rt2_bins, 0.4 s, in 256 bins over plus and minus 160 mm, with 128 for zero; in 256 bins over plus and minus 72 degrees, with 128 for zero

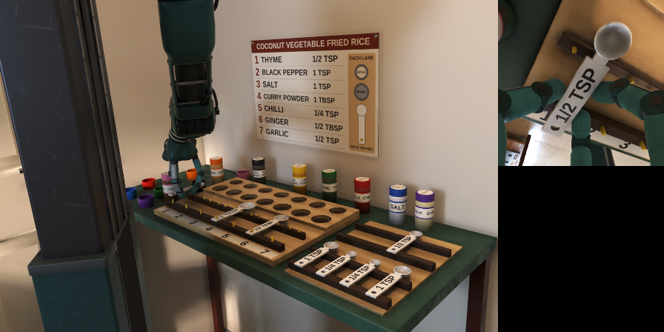R -3 534 64, 3 -5 -100, 62 -79 6, 26, tips 0 -25 152, 17 10 151, -17 10 152. Base. Camera 109 -698 479, 6 96 -28, 99 -8 -7

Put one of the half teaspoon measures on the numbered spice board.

0 126 130 122 127 128 128 214 128 128 128 128 128 128 128 128 128 128 128 128
